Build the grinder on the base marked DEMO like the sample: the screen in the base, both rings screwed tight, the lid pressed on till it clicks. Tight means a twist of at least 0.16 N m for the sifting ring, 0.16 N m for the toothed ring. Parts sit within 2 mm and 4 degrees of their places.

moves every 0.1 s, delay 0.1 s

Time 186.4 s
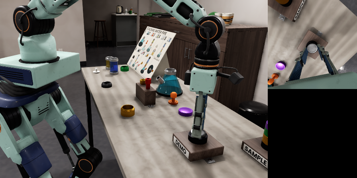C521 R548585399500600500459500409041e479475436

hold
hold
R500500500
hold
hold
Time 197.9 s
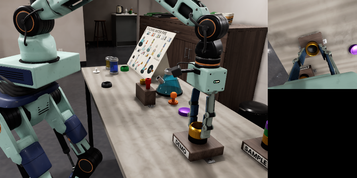C521 R548584399500600501480499598054e487478449

R499500498499532500500
R499500498498517500500
hold
hold
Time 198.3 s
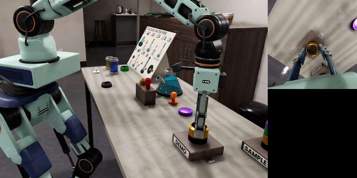C521 R548584400500600501528499596054e488479452

R499500498499498500515
R499500498499495500510
R499500499499490501500
R500500501499484501500
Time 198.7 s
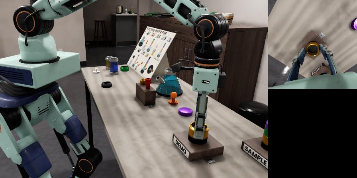C521 R548584399500600500526499597064e488479452

R501500501500470500500
R500500500500455500500
R500499500500448500500
R500500500501447501500
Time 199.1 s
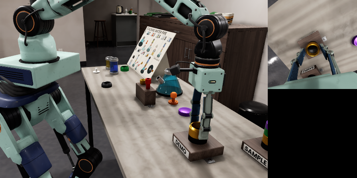C521 R548584399500600500482500598064e487477450

R500500500501447501500
R500500500500447500500
R500500501500447500500
R500500500501447501500
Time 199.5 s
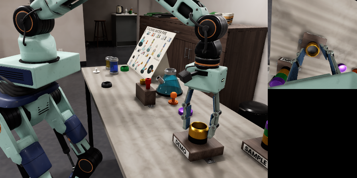C521 R548584399500600500418500557064e484476445

R501500500501447501500
R500500500500448500500
R500500500500447500500
R500500500501447500500
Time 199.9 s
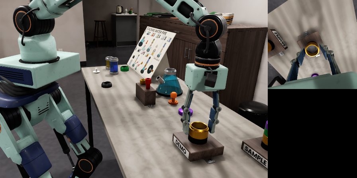C521 R548584399500600500402500481064e481475440

R500500500501448501500
R500500500500448501500
R500501501500447500500
R500501501501448500500
